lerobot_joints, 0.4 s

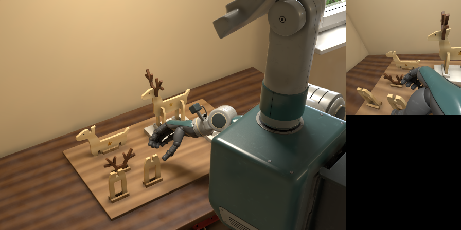R joints -3 34 -2 108 56 -46 36, 520 -181 134, 19 72 -67, 97 -26 0, 61, tips 15 9 125, 21 84 126, 4 85 125, -12 86 122, -27 87 109. Torso joints 795. Base. Camera -248 600 1035, 55 -60 -58, -74 -67 -1
{"j1.pos": -3.3, "j2.pos": 34.1, "j3.pos": -2.0, "j4.pos": 107.9, "j5.pos": 55.8, "j6.pos": -45.7, "j7.pos": 36.4, "grip.pos": 63, "thumb_x.pos": 15.1, "thumb_y.pos": 9.1, "thumb_z.pos": 124.6, "index_x.pos": 20.9, "index_y.pos": 84.1, "index_z.pos": 125.7, "middle_x.pos": 4.1, "middle_y.pos": 85.2, "middle_z.pos": 125.4, "ring_x.pos": -12.4, "ring_y.pos": 85.6, "ring_z.pos": 121.7, "little_x.pos": -27.4, "little_y.pos": 87.1, "little_z.pos": 109.1, "t1.pos": 794.7, "forward.pos": 0.0, "left.pos": 0.0, "turn_left.pos": 0.0}

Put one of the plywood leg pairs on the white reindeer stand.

{"j1.pos": -2.4, "j2.pos": 31.9, "j3.pos": -4.0, "j4.pos": 106.6, "j5.pos": 52.9, "j6.pos": -45.0, "j7.pos": 36.6, "grip.pos": 50, "thumb_x.pos": 15.1, "thumb_y.pos": 16.6, "thumb_z.pos": 124.6, "index_x.pos": 20.9, "index_y.pos": 76.7, "index_z.pos": 125.7, "middle_x.pos": 4.1, "middle_y.pos": 76.7, "middle_z.pos": 125.4, "ring_x.pos": -12.4, "ring_y.pos": 77.1, "ring_z.pos": 121.7, "little_x.pos": -27.4, "little_y.pos": 78.1, "little_z.pos": 109.1, "t1.pos": 794.7, "forward.pos": 0.1, "left.pos": 0.0, "turn_left.pos": 0.0}
